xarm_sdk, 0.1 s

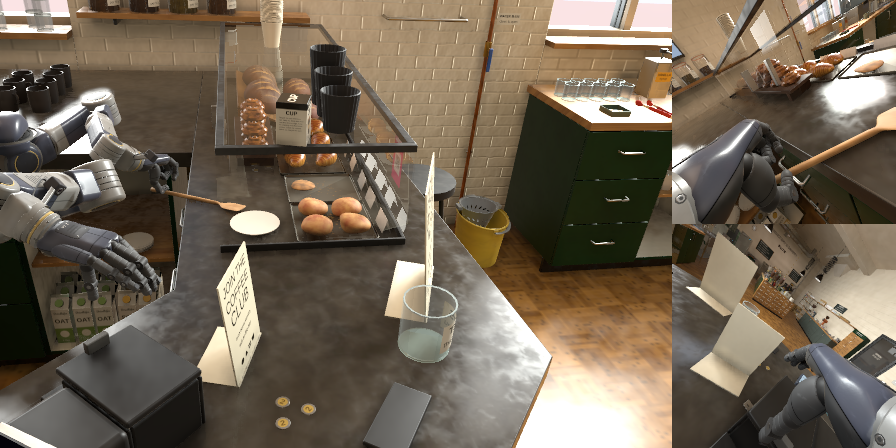R 457 -471 202, 36 -11 -93, 88 -29 38, 96, tips 15 -12 123, 21 106 124, 4 106 125, -13 107 122, -28 104 102. L 458 272 29, 33 14 -93, -45 -84 -29, 15, tips 17 -26 106, 17 -68 108, 7 -44 74, -10 -40 66, -22 -39 60. Camera 645 -1258 750, 17 86 -49, 98 -17 5
right.set_servo_cartesian([457.2, -471.3, 201.6, 157.9, -0.1, 71.9])
right.set_gripper_position(850)
right.move_thumb(15.0, -12.0, 123.1)
right.move_index(21.1, 105.7, 124.2)
right.move_middle(3.9, 106.3, 125.3)
right.move_ring(-12.5, 106.7, 121.6)
right.move_little(-28.1, 104.4, 102.2)
left.set_servo_cartesian([458.5, 271.9, 29.3, -162.9, -12.5, -32.0])
left.set_gripper_position(136)
left.move_thumb(16.8, -25.7, 106.3)
left.move_index(17.0, -68.4, 107.9)
left.move_middle(6.6, -43.6, 74.0)
left.move_ring(-9.8, -40.3, 65.9)
left.move_little(-21.6, -38.8, 59.7)

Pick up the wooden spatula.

right.set_servo_cartesian([457.5, -471.5, 201.2, 157.9, -0.1, 72.0])
left.set_servo_cartesian([460.1, 273.7, 19.7, -163.0, -12.4, -32.2])
left.set_gripper_position(138)
left.move_thumb(16.8, -25.0, 106.6)
left.move_index(17.1, -68.3, 107.9)
left.move_middle(6.6, -43.6, 74.1)
left.move_ring(-9.8, -40.4, 65.4)
left.move_little(-21.4, -38.7, 59.7)
